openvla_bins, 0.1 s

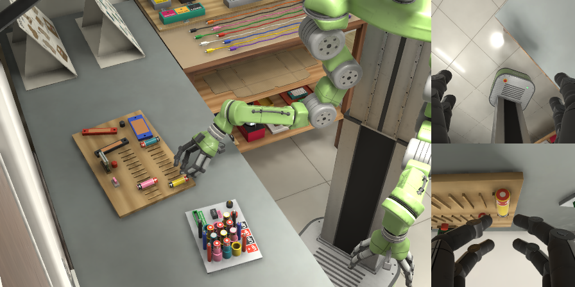R -106 83 1840, -66 73 16, 50 60 -62, 26, tips 19 -21 147, 18 21 147, -18 21 147, -18 -20 146. L 433 327 1459, 1 72 70, -93 -24 26, 126, tips 18 74 147, 18 -74 147, -18 -74 147, -18 74 147. Base. Camera 1415, -1 -72 -70

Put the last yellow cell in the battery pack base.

128 127 128 126 126 130 52 128 128 128 128 128 128 128 128 128 128 128 128 128 128 128 128 128 128 255 128 128 128 128 128 128 128 128 128 128 128 128 128 128 128
